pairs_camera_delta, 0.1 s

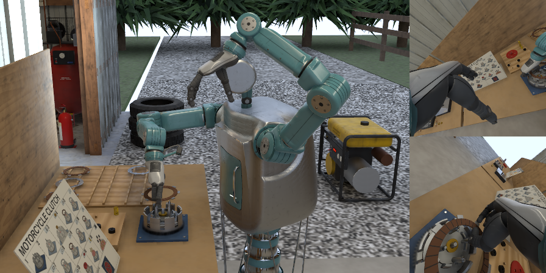R -152 219 1616, 0 96 28, 3 28 -96, 7, tips 18 31 106, 18 62 108, 7 43 71. L 19 -102 1361, 0 96 28, 95 -9 31, 96, tips 15 12 123, 21 -106 124, 4 -106 125. Base. Camera 776, 0 -96 -28

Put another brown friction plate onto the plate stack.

R: position x=+8 y=+4 z=-14 rotation rx=-0.2 ry=-0.3 rz=+0.0 grip=-4 thumb thumb_x=+0 thumb_y=+1 thumb_z=-1 index index_x=+1 index_y=-4 index_z=-1 middle middle_x=+0 middle_y=+0 middle_z=+0 | L: position x=+0 y=+0 z=+0 | base forward=+0 left=+0 turn_left=+0.0
